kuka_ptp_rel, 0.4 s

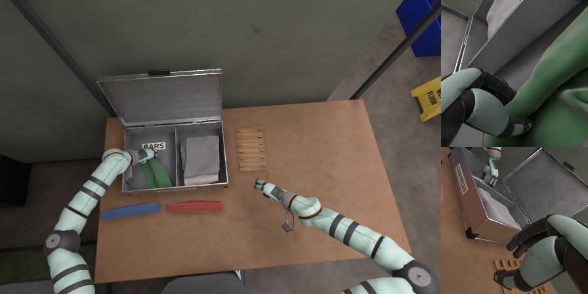R joints 102 96 -119 127 21 -2 70, 456 -240 962, 24 24 -94, 67 66 34, 28, tips 13 19 104, 18 60 105, 3 59 105. L joints 71 49 -64 66 110 -54 -27, 645 191 872, 15 8 -99, -47 88 0, 16, tips 12 -25 105, 18 -53 105, 3 -53 106. Torso joints 237. Base. Camera 298 -72 1891, 34 -3 -94, -9 -100 0

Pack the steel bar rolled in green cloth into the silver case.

R: GRIP(28.3)
L: PTP_REL {A1 0.63, A2 -1.09, A3 1.25, A4 -2.87, A5 1.94, A6 -1.87, A7 -3.42}
L: GRIP(0.0)
